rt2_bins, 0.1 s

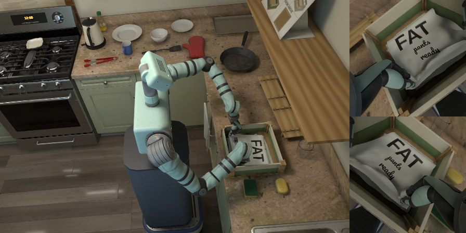R 419 -96 978, -49 22 -85, 87 1 -50, 0, tips 13 35 105, 19 42 106, 5 39 106. L 419 96 978, -48 -21 -85, -87 0 50, 0, tips 13 -35 105, 18 -44 106, 3 -39 105. Base. Camera 116 -968 2421, -2 65 -76, 100 -5 -7

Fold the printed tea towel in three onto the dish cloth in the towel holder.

0 128 128 128 128 128 128 241 127 119 130 128 137 130 128 134 129 128 128 128 128 128 128 244 127 138 130 128 121 129 127 122 129 128 128 128
